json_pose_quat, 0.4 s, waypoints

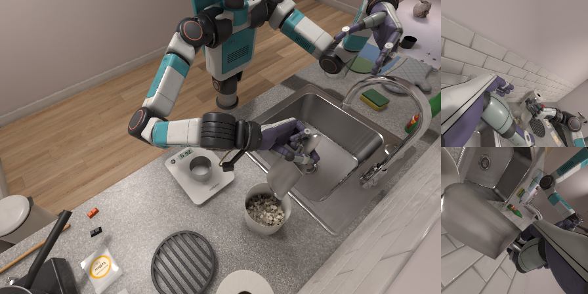R 619 -260 1203, 95 27 -13, -30 92 -25, 0, tips 17 48 118, 25 53 121, 5 44 119, -8 29 64, -17 31 56. L 522 -30 1327, -14 -93 -33, -99 11 10, 93, tips 15 10 122, 21 -103 119, 4 -105 123, -13 -106 119, -28 -102 98. Camera 715 -579 1637, -47 34 -81, 62 78 -3
{"right": {"position": [0.619, -0.260, 1.203], "rotation": [0.659, -0.198, 0.726, 0.010], "gripper": 0.000, "thumb": [0.017, 0.048, 0.118], "index": [0.025, 0.053, 0.121], "middle": [0.005, 0.044, 0.119], "ring": [-0.008, 0.029, 0.064], "little": [-0.017, 0.031, 0.056]}, "left": {"position": [0.522, -0.030, 1.327], "rotation": [0.456, 0.564, -0.589, 0.356], "gripper": 0.093, "thumb": [0.015, 0.010, 0.122], "index": [0.021, -0.103, 0.119], "middle": [0.004, -0.105, 0.123], "ring": [-0.013, -0.106, 0.119], "little": [-0.028, -0.102, 0.098]}}

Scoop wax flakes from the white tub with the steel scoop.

{"right": {"position": [0.619, -0.260, 1.201], "rotation": [0.659, -0.198, 0.726, 0.011], "thumb": [0.023, 0.079, 0.095], "index": [0.018, 0.033, 0.111], "middle": [0.004, 0.031, 0.109], "ring": [-0.008, 0.029, 0.063], "little": [-0.016, 0.031, 0.058]}}
